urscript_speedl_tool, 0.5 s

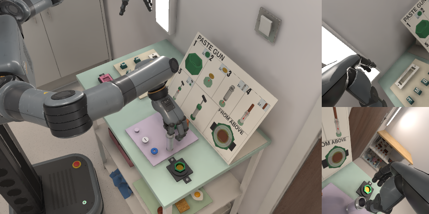R 40 883 658, 0 100 -1, 62 -1 -79, 47, tips 17 15 124, 26 78 125, 6 78 125, -13 40 67. L -106 770 1184, 0 100 0, -95 0 -32, 96, tips 17 13 122, 29 -106 123, 6 -107 125, -18 -107 121. Base. Camera 1038, 0 76 65, 100 0 0

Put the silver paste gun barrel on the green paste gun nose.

speedl(in_tool([0.010, -0.032, 0.032, -0.01, 0.00, -0.34]), a=5) # right
rq_move(165) # right
set_thumb([0.000, 0.015, -0.002]) # right
set_index([-0.001, -0.010, -0.001]) # right
set_middle([0.000, -0.011, -0.002]) # right
set_ring([0.000, 0.000, 0.001]) # right
speedl(in_tool([0.000, 0.000, 0.000, 0.00, 0.00, 0.00]), a=5) # left
rq_move(0) # left
set_thumb([0.000, 0.000, 0.000]) # left
set_index([0.000, 0.000, 0.000]) # left
set_middle([0.000, 0.000, 0.000]) # left
set_ring([0.000, 0.000, 0.000]) # left
set_base([0.000, 0.000, 0.000])
